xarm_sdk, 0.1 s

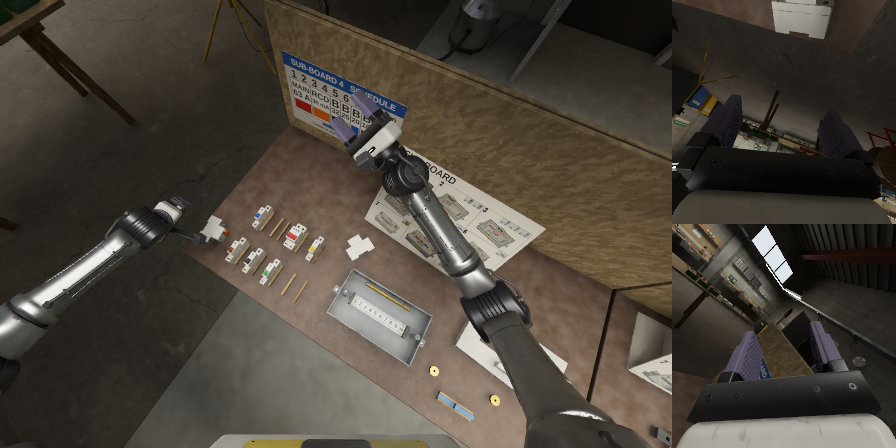R 611 -24 483, 64 67 37, 11 -56 82, 60. L 502 460 200, 49 23 -84, -75 60 -27, 94. Base. Head 0 69. Camera 216 0 890, 36 0 -93, 0 -100 0
right.set_servo_cartesian([611.2, -23.6, 482.6, 65.5, -25.7, 147.7])
right.set_gripper_position(543)
left.set_servo_cartesian([502.4, 460.2, 200.1, -162.0, 28.3, -120.2])
left.set_gripper_position(850)
base.move(0.0, 0.0, 0.0)
head.move(0.0, 68.9)

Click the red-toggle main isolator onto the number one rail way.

right.set_servo_cartesian([609.0, -12.8, 448.9, 70.7, -32.3, 140.2])
left.set_servo_cartesian([511.2, 454.9, 189.0, -168.5, 22.4, -118.9])
base.move(-0.1, 0.1, 0.0)
